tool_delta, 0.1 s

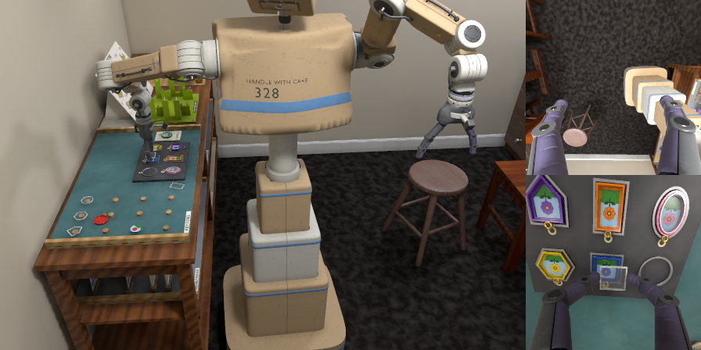R -460 1010 1577, 1 100 0, 9 0 -100, 35, tips 0 -26 146, 0 25 147. L 481 685 1064, 0 100 0, -99 0 -11, 126, tips 0 75 146, 0 -74 147. Base. Camera 1070, -1 58 82, 100 1 0

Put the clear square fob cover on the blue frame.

R503489509500499503485t500501500i500498499 L500500500 B500500500
